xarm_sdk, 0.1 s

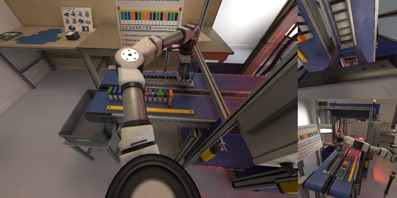R 846 -137 986, -1 0 -100, 100 2 -1, 43. Base. Camera 248 6 1394, 66 5 -75, 8 -100 0
arm.set_servo_cartesian([845.9, -136.9, 986.0, -179.6, -0.3, 91.3])
arm.set_gripper_position(331)
base.move(0.0, 0.0, 0.0)

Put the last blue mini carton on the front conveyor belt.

arm.set_servo_cartesian([831.6, -134.0, 1011.0, -179.6, -0.3, 91.3])
arm.set_gripper_position(287)
